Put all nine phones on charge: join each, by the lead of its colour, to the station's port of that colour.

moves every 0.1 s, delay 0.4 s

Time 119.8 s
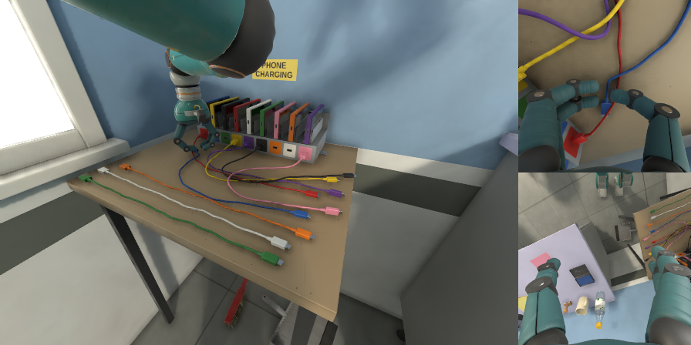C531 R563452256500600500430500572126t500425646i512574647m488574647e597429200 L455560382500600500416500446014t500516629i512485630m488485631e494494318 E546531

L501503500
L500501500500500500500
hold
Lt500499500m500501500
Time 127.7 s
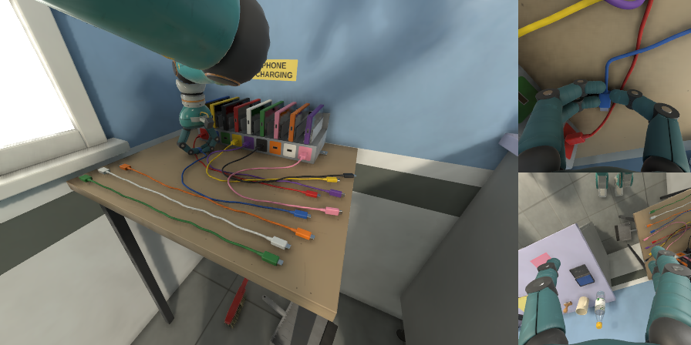C531 R563452256500600500430500572126t500425646i512574647m488574647e597429200 L455564387495600505424500435008t500515629i512493630m488487630e493496318 E546531

L500497498
L500490496
L501483494500501500500
L503478495500509500500
L505477497500517499500
L503485499500523499500
L499495501500525499500e498498503
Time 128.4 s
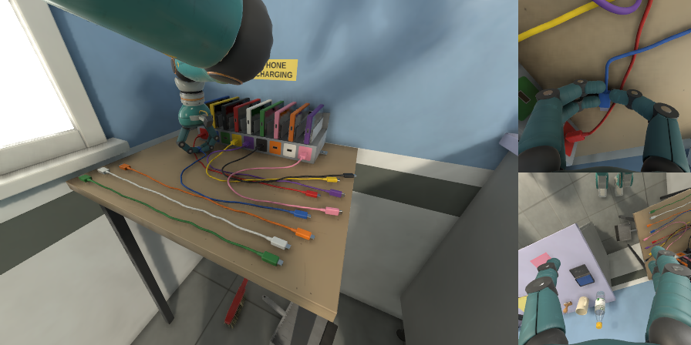C531 R563452256500600500430500572126t500425646i512574647m488574647e597429200 L455562386496600506424500435008t500515629i512493630m488487631e494496318 E546531

L498500503500526499500e495500505
L498500504500525499500
L497501503500526499500
L497501503500526498500
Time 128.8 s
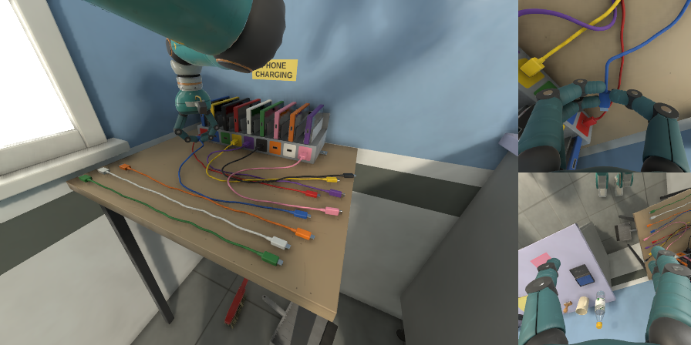C531 R563452256500600500430500572126t500425646i512574647m488574647e597429200 L456553384498600507411501454008t500515629i512493630m488487631e497493317 E546531

L498501503500526498500
L498501504500525499500e492501505
L499503507501524499500
L502505510501522499500
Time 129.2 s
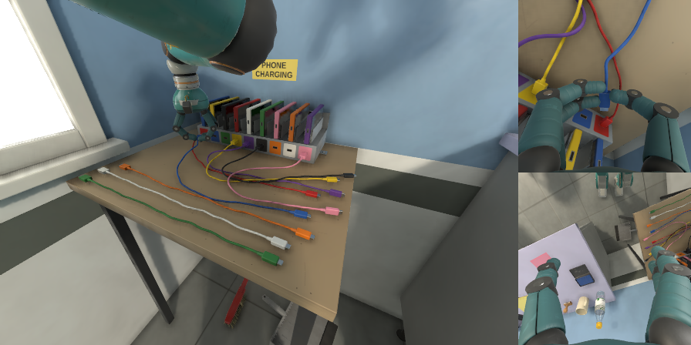C531 R563452256500600500430500572126t500425646i512574647m488574647e597429200 L455553386503600506400503497008t500515629i512493630m488487631e493494319 E546531

L504508512500515499500
L505509513500507499500
L505507510
L504504506
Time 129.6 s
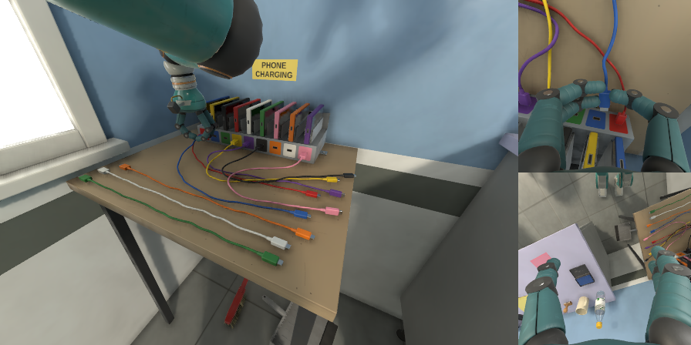C531 R563452256500600500430500572126t500425646i512574647m488574647e597429200 L455554388506600505405505530008t500515629i512493630m488487631e490495321 E546531

L502502503
L500501501i500510495m500512494
hold
hold
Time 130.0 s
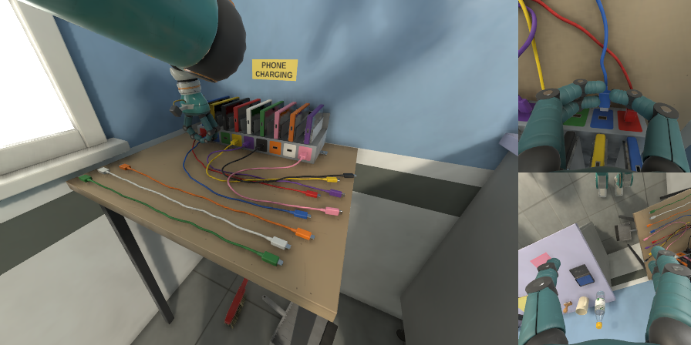C531 R563452256500600500430500572126t500425646i512574647m488574647e597429200 L457557393508600504410506544008t500515629i512493630m488487631e485496323 E546531

L501500502499501502500
L502499504498501504500
L503499507497500506500
L505499508496500507500
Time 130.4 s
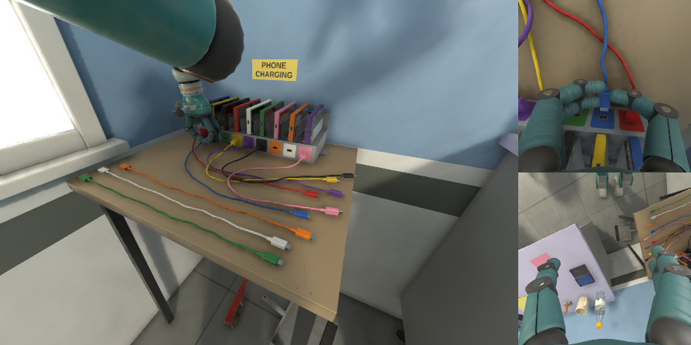C531 R563452256500600500430500572126t500425646i512574647m488574647e597429200 L457558394508600504410506543007t500515629i512493630m488487631e485496324 E546531

L505500508
L503500506500501501500
L502500504502501499500
L502501504503500499500
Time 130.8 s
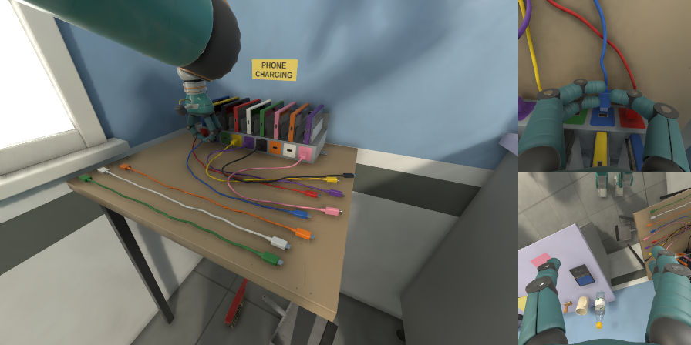C531 R563452256500600500430500572126t500425646i512574647m488574647e597429200 L458558395503600501410502544007t500515629i512493630m488487631e483495325 E546531

L503501504503500499500
L502501504503500499500
hold
hold
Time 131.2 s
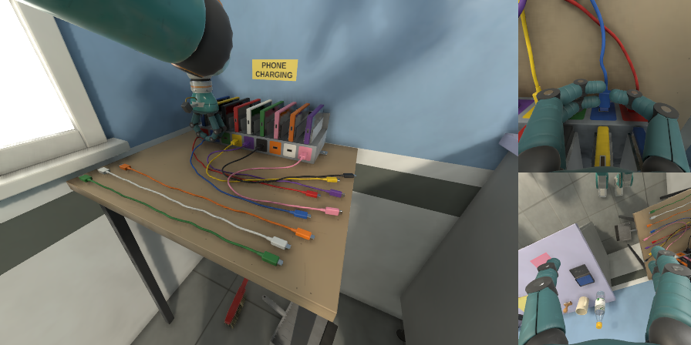C531 R563452256500600500430500572126t500425646i512574647m488574647e597429200 L459558398499600500410499545007t500515629i512493630m488487631e481495326 E546531

L503501505502500498500
L504501507503500498500
L504502508504501498500
L504502509504501497500
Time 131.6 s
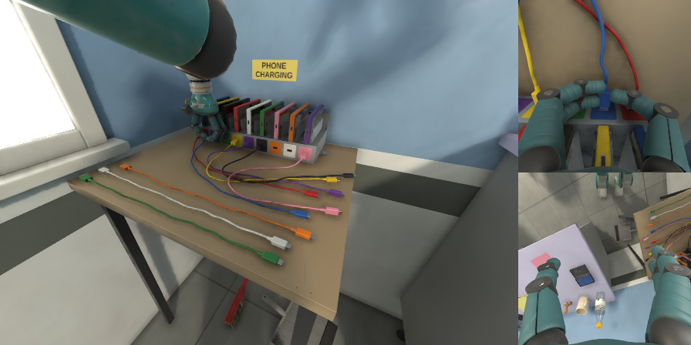C531 R563452256500600500430500572126t500425646i512574647m488574647e597429200 L459558398500600503410498544007t500515629i512493630m488487631e482495326 E546531

L504502508503500498500
hold
hold
L505503509t500482488i500514491m500517490
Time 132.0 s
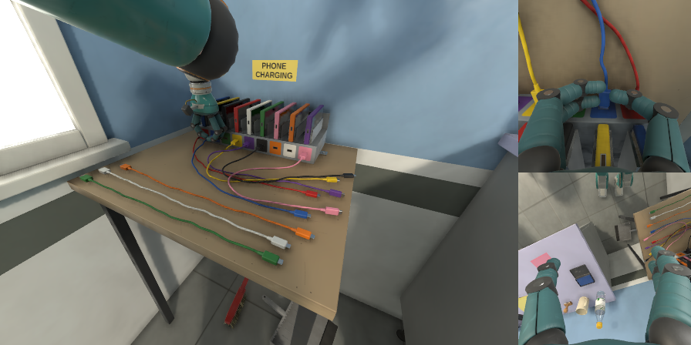C531 R563452256500600500430500572126t500425646i512574647m488574647e597429201 L460558399502600507411499545007t500515629i512493630m488487631e484496325 E546531

L506503510t500479485i500517489m500519488
Lm500520488
Lt500479485
hold
